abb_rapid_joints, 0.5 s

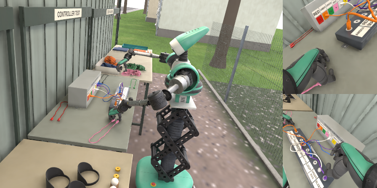R joints 64 79 -59 82 117 -67 -29, 488 -413 1035, -15 25 -96, 87 49 -1, 16, tips 17 25 107, 17 68 108, 6 44 75, -10 41 66, -21 39 60. L joints 70 55 -102 105 43 -29 56, 458 124 816, -8 -20 -98, -92 38 0, 16, tips 17 -26 107, 17 -69 108, 6 -43 74, -10 -40 66, -22 -40 60. Torso joints 316. Base. Camera 322 1640 1646, -2 -93 -36, -99 -3 13
T_ROB_R: MoveAbsJ [64.3,78.8,-59.1,81.5,116.5,-66.9,-29.1], vmax, fine, tool0;
T_ROB_R: g_MoveTo 16.2;
T_ROB_R: Set_thumb [17.0,25.0,106.5];
T_ROB_R: Set_index [17.2,68.5,107.8];
T_ROB_R: Set_middle [5.8,43.8,74.6];
T_ROB_R: Set_ring [-9.8,40.5,66.1];
T_ROB_R: Set_little [-21.5,39.2,59.6];
T_ROB_L: MoveAbsJ [69.8,55.0,-101.9,104.8,42.9,-29.1,55.8], vmax, fine, tool0;
T_ROB_L: g_MoveTo 15.6;
T_ROB_L: Set_thumb [17.0,-25.6,106.5];
T_ROB_L: Set_index [17.3,-68.9,108.2];
T_ROB_L: Set_middle [5.7,-43.5,74.4];
T_ROB_L: Set_ring [-9.5,-40.0,66.2];
T_ROB_L: Set_little [-21.5,-39.5,59.6];
Set_torso [316.1];
Set_base [0.0,0.0,0.0];

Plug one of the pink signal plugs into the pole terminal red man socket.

T_ROB_R: MoveAbsJ [64.4,78.9,-59.1,81.6,116.5,-67.0,-29.0], vmax, fine, tool0;
T_ROB_R: g_MoveTo 16.0;
T_ROB_R: Set_thumb [16.2,25.1,106.4];
T_ROB_R: Set_index [17.1,68.2,107.7];
T_ROB_R: Set_middle [5.6,43.8,75.3];
T_ROB_R: Set_ring [-9.8,40.5,65.8];
T_ROB_R: Set_little [-21.1,39.5,58.7];
T_ROB_L: MoveAbsJ [74.3,57.2,-106.5,102.0,50.7,-24.3,48.8], vmax, fine, tool0;
T_ROB_L: Set_thumb [16.9,-25.9,106.5];
T_ROB_L: Set_index [17.3,-68.9,108.1];
T_ROB_L: Set_middle [6.2,-43.6,74.1];
T_ROB_L: Set_ring [-9.5,-39.9,66.2];
T_ROB_L: Set_little [-21.4,-39.5,59.7];
